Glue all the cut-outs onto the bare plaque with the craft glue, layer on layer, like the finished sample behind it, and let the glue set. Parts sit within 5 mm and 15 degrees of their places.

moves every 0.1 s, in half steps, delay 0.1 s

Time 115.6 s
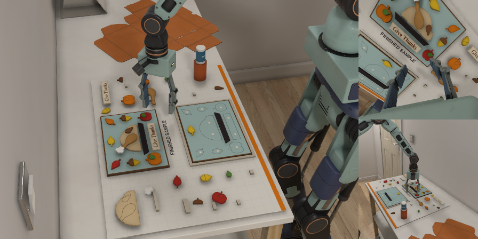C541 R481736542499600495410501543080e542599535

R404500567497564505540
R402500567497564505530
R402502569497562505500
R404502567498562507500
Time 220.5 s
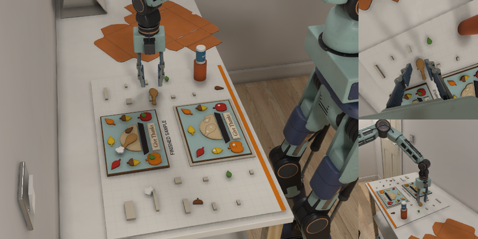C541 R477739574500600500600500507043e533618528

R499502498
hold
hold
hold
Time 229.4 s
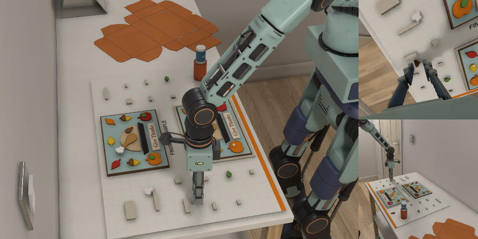C541 R511742458500600500499500600031e568609479

R499514498
R500506500
hold
hold
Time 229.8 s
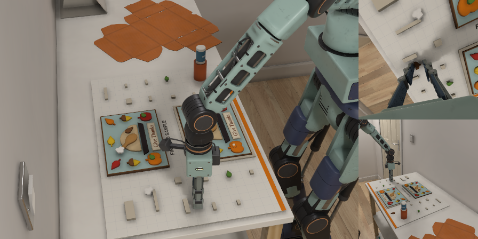C541 R511746457500600500498500600031e567611478

R501504502500500500481
hold
hold
hold
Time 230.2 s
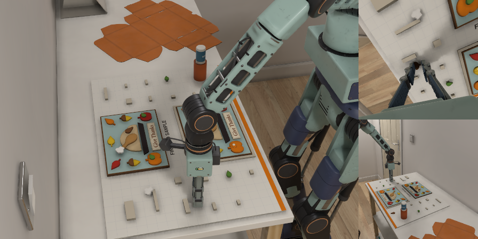C541 R511746458500600500498500600019e567611478

hold
hold
R501498498e507502494
R501490498
R500474500
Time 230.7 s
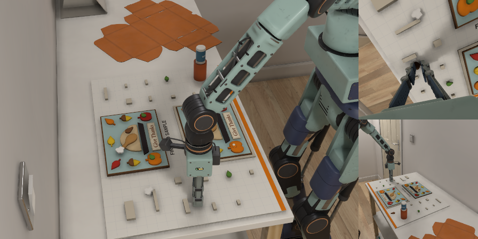C541 R511746457500600500498500600018e568611478

R499456502500498500500
R503454510500488500500
R509464525502472499500
R512480544500450500500
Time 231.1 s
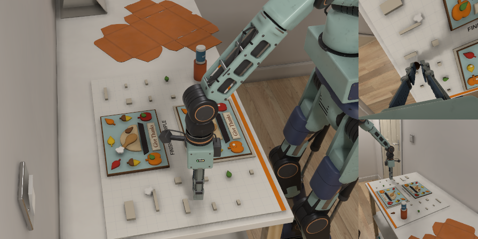C541 R511738458500600500494500600018e570605479

R518490568500424500500
R524496583499408498500
R528496590500400500500
R526496592500396500500
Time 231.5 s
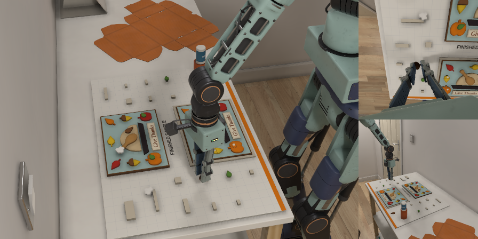C541 R515735472500600500445500584018e567596490

R528496590502396499500
R525498587502400499500
R523498579502408499500
R519502563501426498500
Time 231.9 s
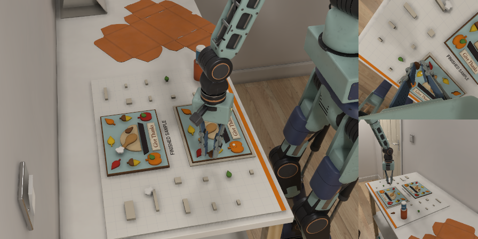C541 R521735491499600500402499522018e561587508

R513508540499454498500
R506514521500476500500
R502516508
R501514502
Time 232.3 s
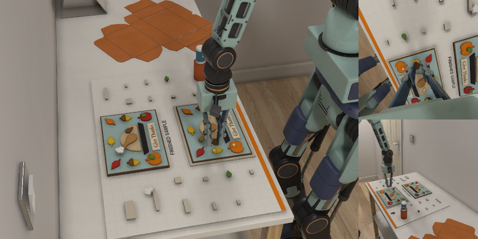C541 R524736501500600499402500482018e558586517

R500508500
R500502500500500500500
R500500500
hold
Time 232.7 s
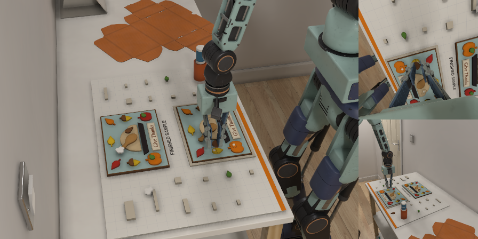C541 R524738501500600500402500481018e556587516

hold
R499504498
R501510496500498500500
R501518496
R501524496500498500500
R501520496500498500500
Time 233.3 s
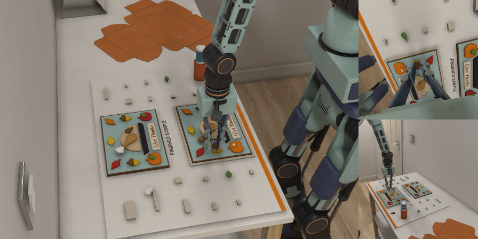C541 R524740501500600500402500481018e555589516

R499512498
hold
R500500500500500500510
R500500500500500500507
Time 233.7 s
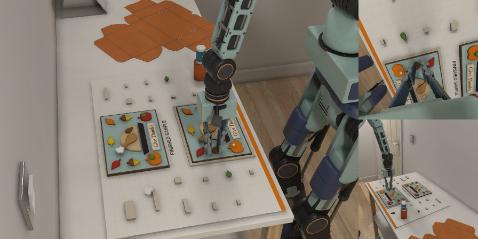C541 R524743500500600500402500480018e553591514

hold
hold
hold
hold
R502494499
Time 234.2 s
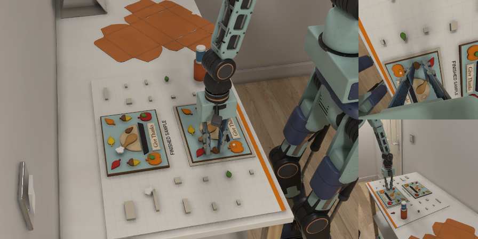C541 R524743500500600500402500480025e554591515

R502484499
R501470496e522480498
R505464486
R515470463
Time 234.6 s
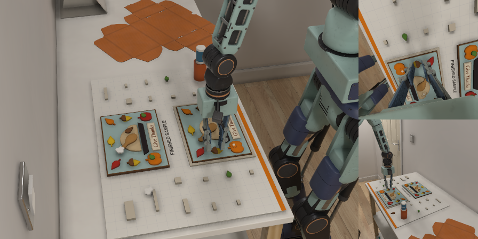C541 R524738499500600500402500480025e556588515

R525484440500502500500
R533494421
R534498417502502499500
R527506437
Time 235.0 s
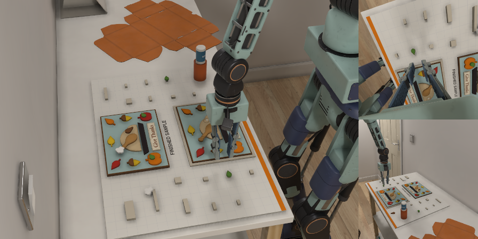C541 R530735486500600500402500481025e563586508

R517512462
R506514484
R501514496
R500512500
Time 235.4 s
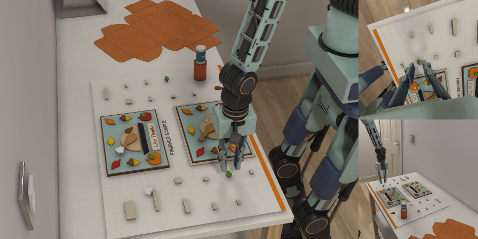C541 R533737478500600501402500481025e566588501

hold
hold
R500500500
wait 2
R500504500
R499510498
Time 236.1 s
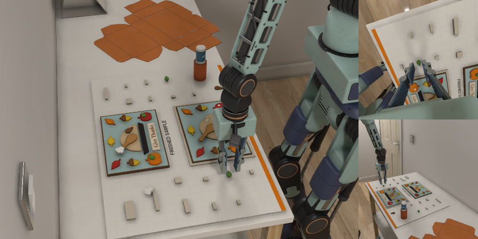C541 R533739478500600500402500481025e565589500

R499520498
R499526498500502500500
R499522498
R499514498
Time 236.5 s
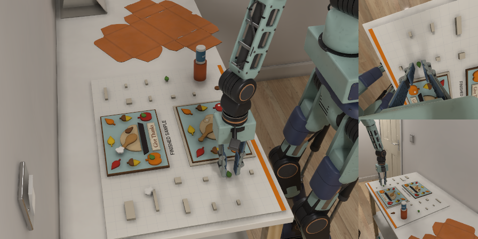C541 R533743478500600501402500482025e563592499

hold
hold
hold
R500500500498500501483
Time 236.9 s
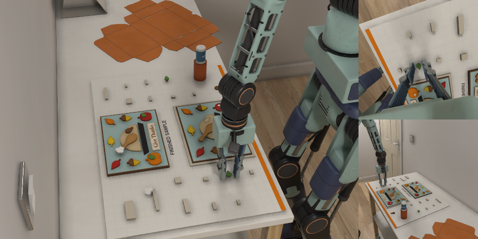C541 R533744478500600500402500482025e562593498

hold
hold
hold
R499498498
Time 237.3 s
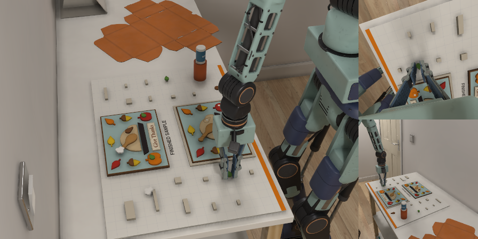C541 R533744478500600500402500482014e562593499

R500494500
R500486500500500500504
R501470502
R502460506502496499500
